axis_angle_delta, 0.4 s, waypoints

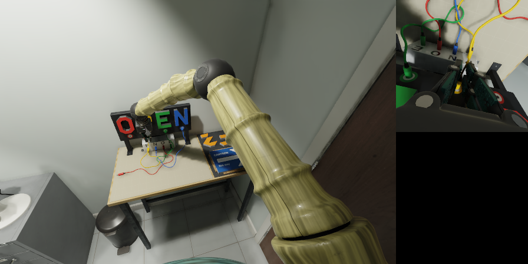R 904 191 140, 27 3 -96, -11 99 0, 11. Camera 134 -13 757, 78 -11 -62, -14 -99 0

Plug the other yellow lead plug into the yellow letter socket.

position: 0.5 0.0 0.0; rotation: 0.16 -0.97 0.20 0.9; gripper: 0.0
